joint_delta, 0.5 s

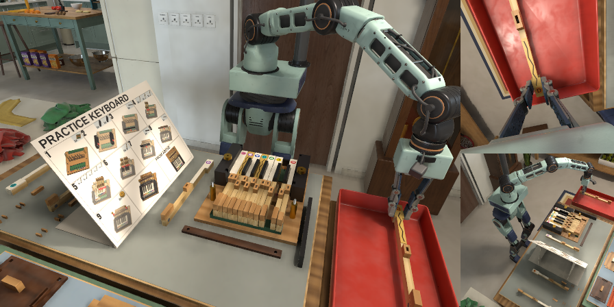R joints -47 71 1 45 -1 63 47, 491 503 71, 0 1 -100, 1 -100 -1, 21. Torso joints 437. Base. Camera 1150 294 579, -79 -30 -54, -35 94 0

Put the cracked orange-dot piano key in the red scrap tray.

R499520499496499480501489 B500500500
